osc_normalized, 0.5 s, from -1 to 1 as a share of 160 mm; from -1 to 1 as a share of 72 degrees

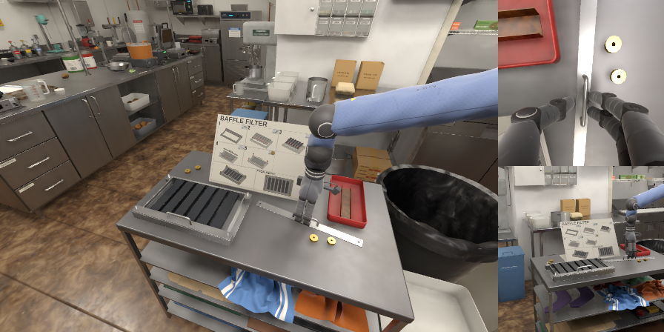R 640 -302 37, -1 0 -100, -79 62 1, 23, tips 0 -23 177, 15 22 179, -15 22 179. Head -9 35. Camera 143 -21 634, 80 -12 -58, -15 -99 0

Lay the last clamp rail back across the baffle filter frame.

[-0.003, 0.002, -0.023, 0.000, 0.000, 0.000, 0.73, 0.000, 0.015, 0.001, 0.000, -0.023, 0.001, 0.000, -0.021, 0.001, 0.000, 0.000]
